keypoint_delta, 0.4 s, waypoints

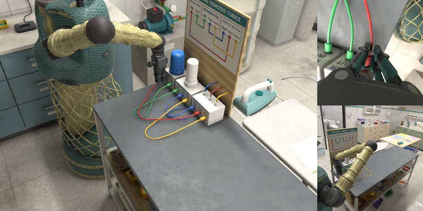R 17 1069 1440, 8 99 -13, -50 15 85, 14. Camera 1122, 0 66 75, 100 -1 0

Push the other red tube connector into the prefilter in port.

R509500505494502513508498490
